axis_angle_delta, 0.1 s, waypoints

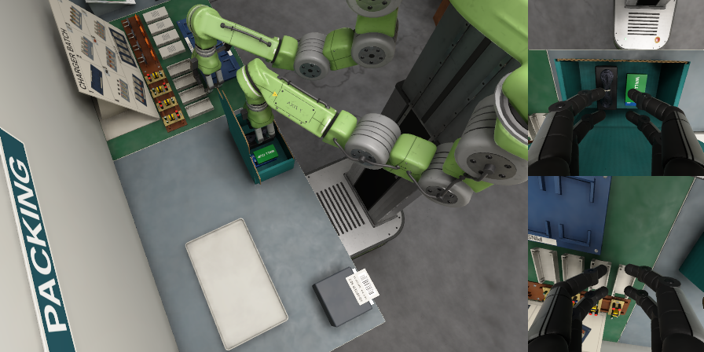R 434 -446 904, 13 0 -99, -26 97 -4, 24, tips 18 -20 146, 18 20 147, -18 20 147, -18 -20 147. L 352 -201 931, -1 0 -100, 0 100 0, 31, tips 18 24 147, 18 -23 147, -18 -23 146, -18 23 146. Base. Camera 534 281 1886, -13 -33 -93, -91 40 -2

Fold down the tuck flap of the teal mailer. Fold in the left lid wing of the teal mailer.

right position: -0.2 0.1 0.2; rotation: 0.68 -0.55 -0.49 0.6; gripper: 2.5; index: 0.0 0.0 0.0; middle: 0.0 0.0 -0.1; ring: 0.0 0.0 0.0
left position: -0.2 0.1 0.0; rotation: 0.40 -0.91 -0.06 0.1; gripper: 3.1; thumb: 0.0 0.0 0.0; index: 0.0 0.0 0.0; middle: 0.0 0.0 0.0; ring: 0.0 0.0 0.0
base: -4.9 -4.0 1.3
